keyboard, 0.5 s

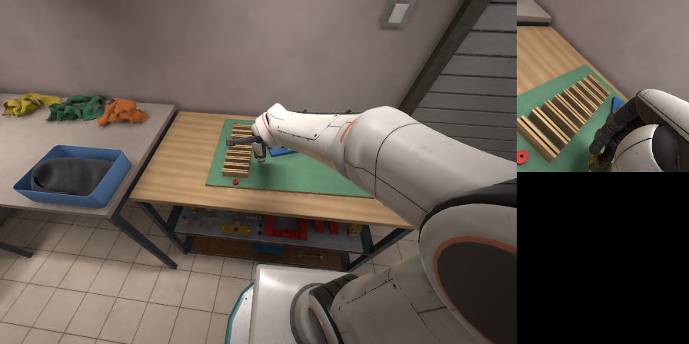R 9 559 513, 0 100 3, -10 -3 99, 7, tips 22 53 177, 34 82 178, 8 80 178, -14 60 79, -31 59 72. Base. Head 5 52. Camera 1466, 0 78 62, 100 0 0

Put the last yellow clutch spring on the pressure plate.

> d22 r30 w51 q13 x7
